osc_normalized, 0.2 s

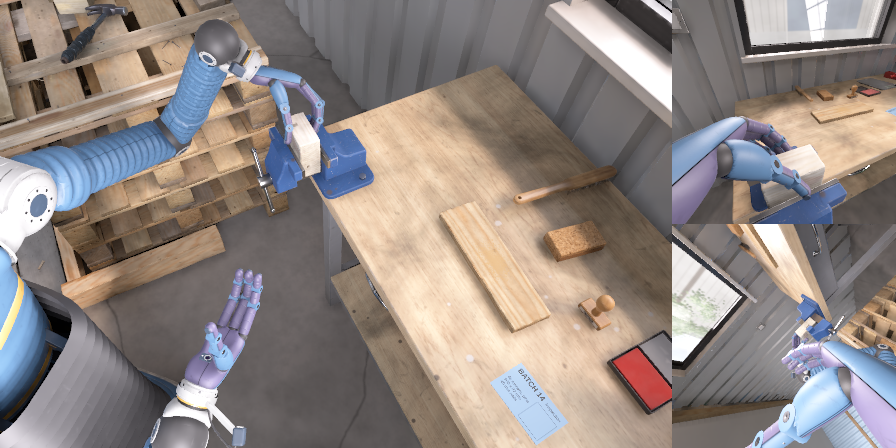R 555 168 1120, 6 48 88, 3 88 -48, 116, tips 15 -27 139, 23 111 142, 6 111 142, -11 112 137. L 495 596 1041, 44 -45 -77, -71 -70 0, 47, tips 15 -14 146, 22 -75 142, 6 -76 143, -11 -76 138. Camera 813 -111 1876, -17 52 -84, 95 32 0

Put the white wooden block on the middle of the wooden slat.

[0.001, 0.002, -0.001, 0.000, 0.000, 0.000, -1.00, 0.000, 0.000, 0.000, 0.000, 0.000, 0.000, 0.000, 0.000, 0.000, 0.000, 0.000, 0.000, -0.001, 0.008, 0.140, 0.000, 0.000, 0.000, 0.45, 0.000, 0.000, 0.000, 0.000, 0.000, 0.000, 0.000, 0.000, 0.000, 0.000, 0.000, 0.000]
